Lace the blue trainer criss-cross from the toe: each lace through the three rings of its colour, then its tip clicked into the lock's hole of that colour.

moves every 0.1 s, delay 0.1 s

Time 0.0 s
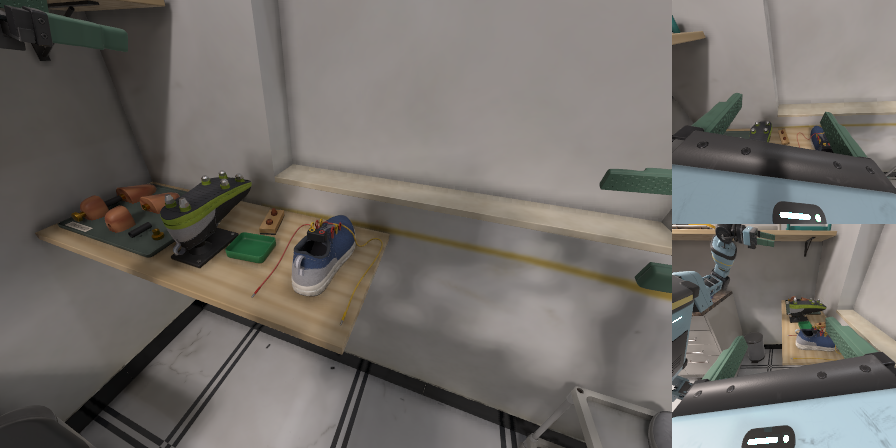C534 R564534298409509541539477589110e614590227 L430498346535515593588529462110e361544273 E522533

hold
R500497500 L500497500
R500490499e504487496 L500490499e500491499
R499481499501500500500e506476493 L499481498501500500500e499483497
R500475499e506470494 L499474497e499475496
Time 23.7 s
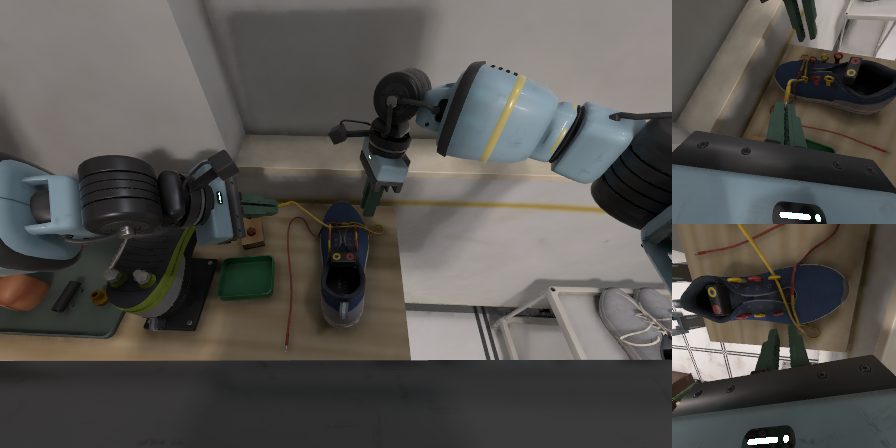C555 R520607334477596481489517598014e594552296 L473589324561565545519543412003e368552267 E500554

R517499504506504512500 L493448501503503489500
R517498504505504512500 L497447502504502487500
R517498504505505513500 L500447502504502487500
R517498504505505513500 L502446503504502486500e496490493
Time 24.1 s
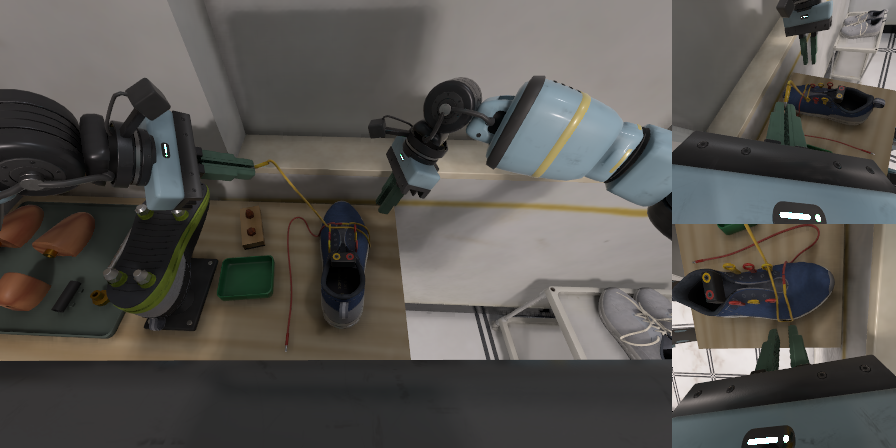C555 R527606336459591492494506600014e608556287 L470567324573552545523543413003e364546261 E500554

R517497504506505513500 L502446503505502486500e498489495
R517497504506505513500 L502446503505502486500
R518498504505504513500 L502446503504502486500
R516498504504504511500 L501451503504502488500
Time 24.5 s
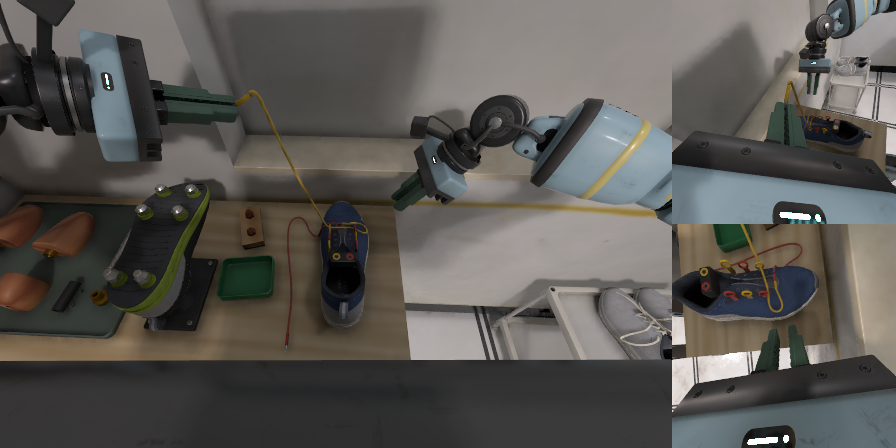C555 R535605337442581504501496600014e619560277 L471543326583533545529543415003e363543260 E500554

R512498503504503509500 L501463502503501491500
R506498502503502506500 L507477500501501494500
L517490496498503498500
R500500500 L530498493494505500500
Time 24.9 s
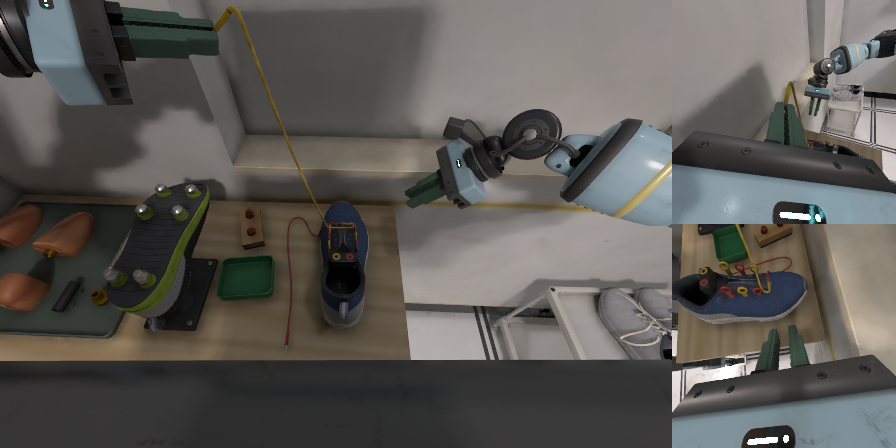C555 R539604339433574510505491599014e623562273 L473529326587522544532542415003e365542263 E500554

L543501490491507501500e520489531
R501501500 L551502488490508502500
L552502486490508502500
L551505485489508502500
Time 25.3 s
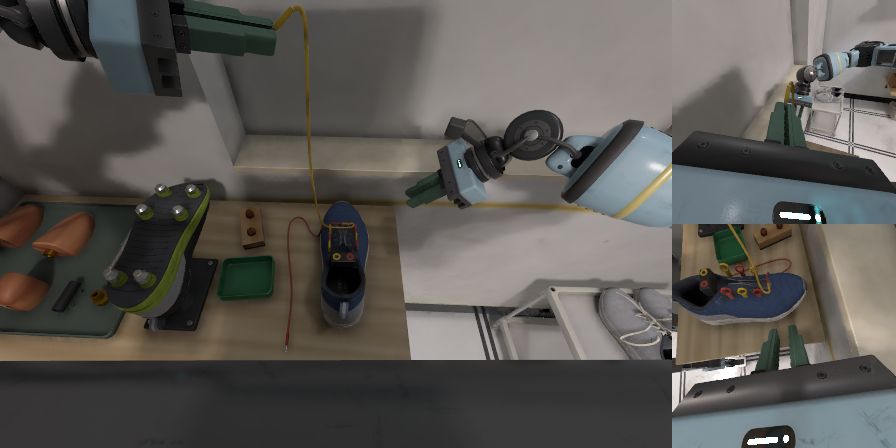C555 R539604338433574510505491599014e623562273 L492529321591529531522531407003e376537278 E500554

L550508485489508503500
L549512485489508504500
L548517484488508506500e542491528
L546521483488508508500e543491525
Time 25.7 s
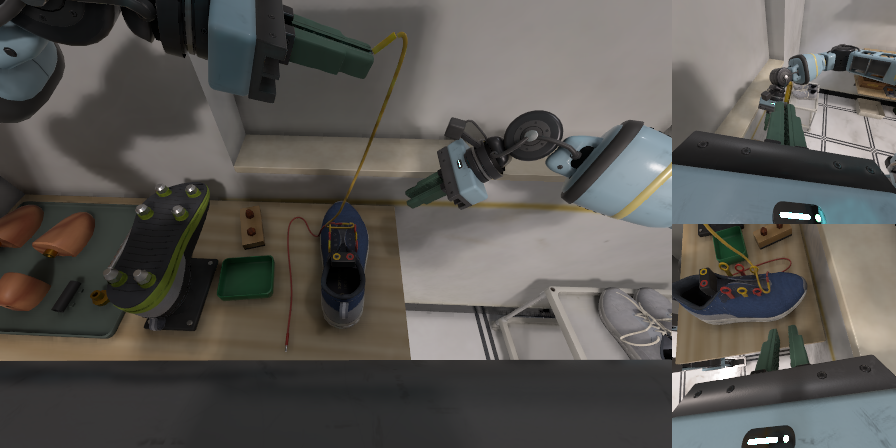C555 R539604338434574510505491599014e623562273 L514533314591538514509515401003e394534292 E500554

L545523483488508508500e543495522
L539527485488507509500e542502519
L531532488488507510500e537506515
L516539494489506511500
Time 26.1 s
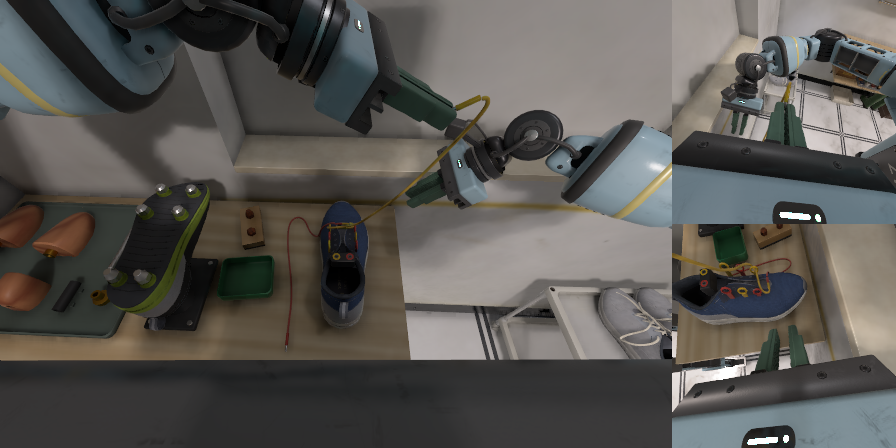C555 R539605339434574510505491599014e623562273 L532544307586551495496497400003e412534300 E500554

L499544502491504513500
L486548507493502515500
L480550509494502516500
L478549510494502516500
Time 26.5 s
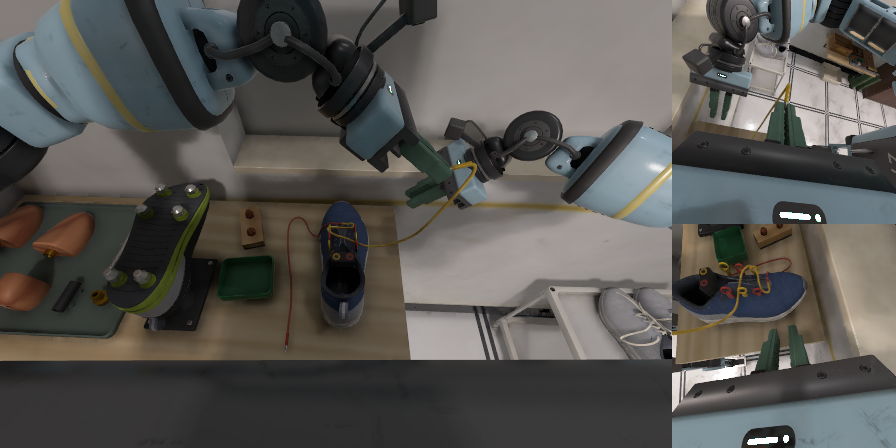C555 R539605338434574510505491599014e623562273 L531564308573566483493483402003e416539301 E500554

L479547512494501516500
R497499497501500500500 L480544513494500517500
R493497491504501500500 L480542513495500517500
R488495484508503499500 L480540514496500517500
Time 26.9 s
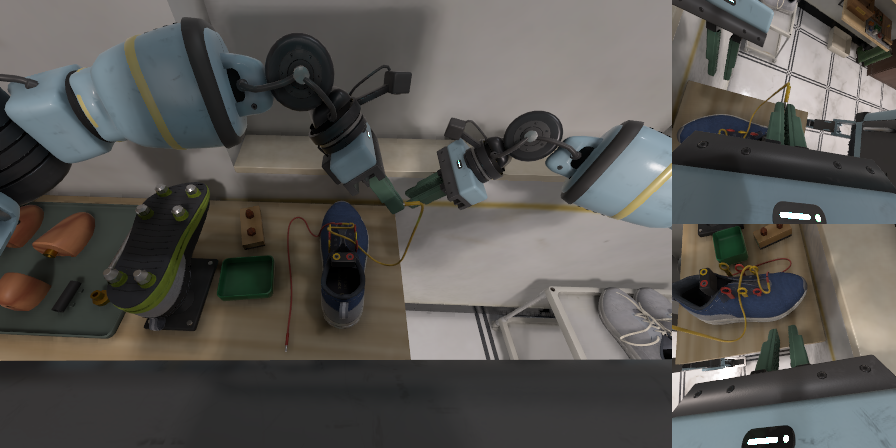C555 R538604337434574511506490599014e624562272 L522584313554580475497473404003e419543302 E500554

R482493477512505498500 L480538514496500518500
R478491474514505499500 L482533513496499516500e516499503
R477491472514504499500e506495494 L486526510497499512500
R480492475512504499500e503498497 L491516507499500507500
